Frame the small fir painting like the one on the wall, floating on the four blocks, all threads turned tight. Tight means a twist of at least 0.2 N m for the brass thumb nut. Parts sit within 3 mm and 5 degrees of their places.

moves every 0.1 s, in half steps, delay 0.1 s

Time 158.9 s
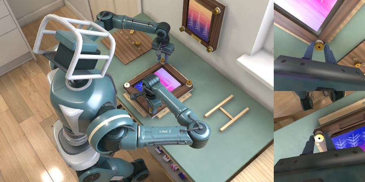C554 R500800440500600500446500584032e541746376 L517801517500600500410500544032e445745541

R500500500500382498500 L500500500502384500500
R500500500500382498500 L500500500501382502500e500500500
R500500500502388500500e500486502 L500500500500388502500
R500500500502402500500 L500500500500400502500
R500500500500442498500 L500500500500438500500
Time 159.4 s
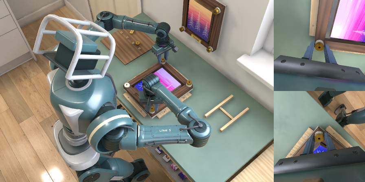C554 R500800440500600500401500489032e541744376 L517801517500600500421500439032e445745541

R500500500500480498500
L500500500500498500500
L500500500
R500500500500510500483 L500500500500508500483
R500500500500550502500 L500500500500550500500
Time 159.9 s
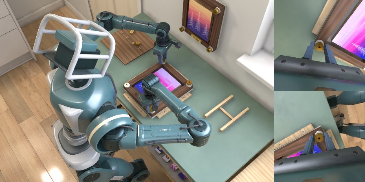C554 R500800440500600501406500465032e541743376 L517801517500600500440500420031e445746541

R500500500498594501500 L500500500500594498500
R500500500498614501500 L500500500500614498500
R500500500500618502500 L500500500499618498500
R500500500500618500500 L500500500499618498500e500492502
R500500500498618501500e500506500 L500500500500618498500
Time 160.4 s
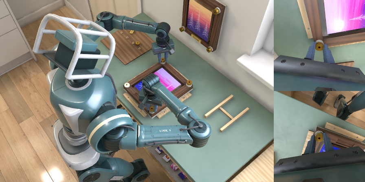C554 R500800440500600500410500543024e541745376 L517801517500600500401500488024e445746541

R500500500500618502500 L500500500500618498500
R500500500498618501500 L500500500499618498500
R500500500498620501500 L500500500499620498500e502494500
R500500500498618500500 L500500500499618498500
R500500500498618500500 L500500500499618498500
